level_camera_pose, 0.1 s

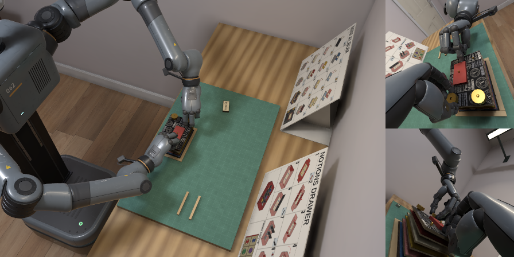R -68 1115 759, 54 59 60, 40 -81 44, 0, tips 23 44 80, 23 37 118, 6 44 75, -13 41 66. L -14 1109 852, 1 100 1, -8 -1 100, 17, tips 17 -31 123, 25 -65 125, 6 -63 124, -14 -43 56. Base. Camera 1205, 0 81 59, 100 0 0
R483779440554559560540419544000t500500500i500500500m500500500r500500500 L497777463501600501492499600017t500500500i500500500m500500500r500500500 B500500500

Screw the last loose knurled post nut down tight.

R484779441554559560540419543000i501511505 L496778463500600501529499596002t501493498i499507498m500502499
